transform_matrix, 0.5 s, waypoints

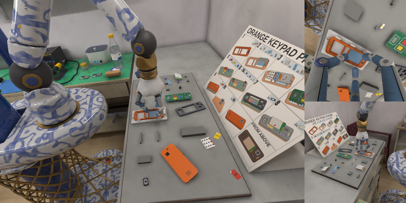R 423 -68 54, 0 0 -100, 98 -18 0, 40, tips 0 -28 146, 25 14 146, -24 14 147. Base. Camera 373 -513 453, 8 77 -63, 97 -21 -12
matrix: 0.178 0.984 0.000 0.423 0.984 -0.178 0.002 -0.068 0.002 -0.001 -1.000 0.054; gripper: 0.040; thumb: 0.000 -0.028 0.146; index: 0.025 0.014 0.146; middle: -0.024 0.014 0.147
base: 0.000 0.000 0.000

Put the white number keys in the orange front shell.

matrix: 0.358 0.934 -0.001 0.454 0.934 -0.358 0.003 -0.115 0.002 -0.002 -1.000 0.064; gripper: 0.000; thumb: 0.000 -0.016 0.142; index: 0.009 0.006 0.140; middle: -0.008 0.005 0.140
base: 0.001 -0.001 0.000
